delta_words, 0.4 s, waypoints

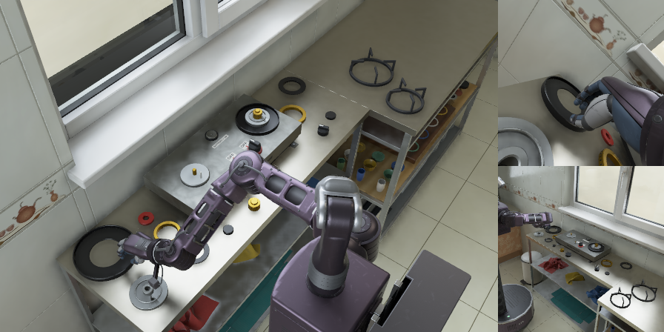R -316 1195 760, -39 90 21, -80 -44 41, 17, tips 13 25 104, 20 54 106, 5 54 105, -8 34 56, -18 33 50. Base. Camera 1232, 0 74 67, 100 0 0

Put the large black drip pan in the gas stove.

R right 1 down 27 away 1 tipaway 0 open 1t500499500m500500500r500500499l500500500 B500500500
